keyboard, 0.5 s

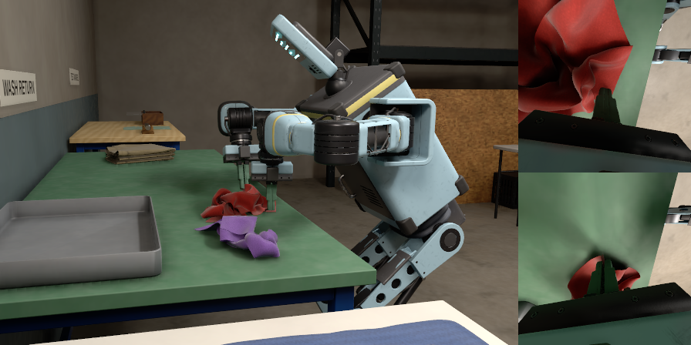R -43 296 1519, 8 95 -30, 97 0 26, 3. L 35 325 1373, -1 100 1, 100 1 5, 0. Base. Camera 339, 0 17 99, 100 -1 0

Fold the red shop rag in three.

R> x2 L> d6 f1
